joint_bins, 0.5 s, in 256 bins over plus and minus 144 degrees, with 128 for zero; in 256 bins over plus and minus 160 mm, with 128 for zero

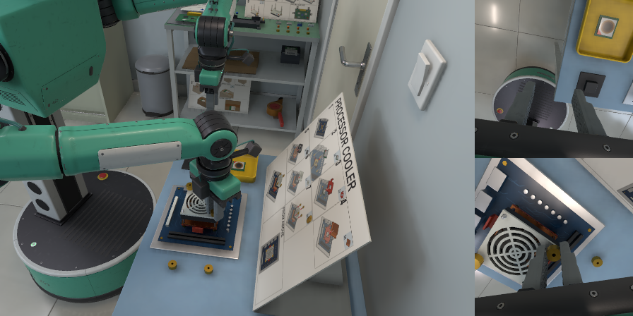R joints 98 35 -102 79 -83 84 161, 696 -225 79, 1 -1 -100, 89 -46 1, 17. L joints 103 29 -96 103 101 -87 88, 552 72 139, 0 -1 -100, 25 -97 1, 48. Torso joints 505. Camera 909 -685 675, -26 71 -66, 93 37 4

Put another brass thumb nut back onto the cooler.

127 128 129 128 127 129 101 73 128 128 128 128 128 128 128 112 128
